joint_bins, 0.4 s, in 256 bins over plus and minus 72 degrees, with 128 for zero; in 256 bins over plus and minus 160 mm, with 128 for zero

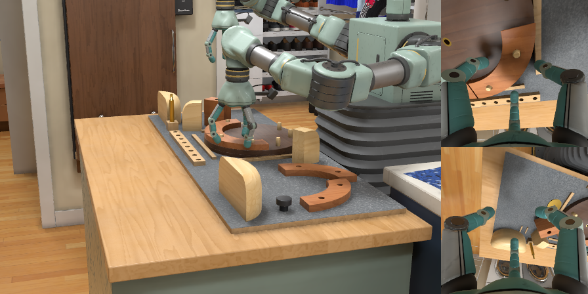R joints 120 62 -95 105 -121 135 99, 425 -357 201, 0 0 -100, 25 97 0, 78, tips 0 -47 147, 41 24 146, -41 23 147. L joints 85 25 -73 92 -140 129 128, 528 105 61, 1 -3 -100, -33 94 -3, 83, tips 0 46 147, 49 -28 146, -40 -23 147. Torso joints 280. Base. Camera 975 1565 479, -26 -93 -28, -96 27 0

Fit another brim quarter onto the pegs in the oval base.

128 128 128 128 128 128 128 141 128 128 128 128 128 128 128 128 128 140 142 126 143 140 132 105 140 128 128 128 125 131 128 128 128 128 128 128 128 128
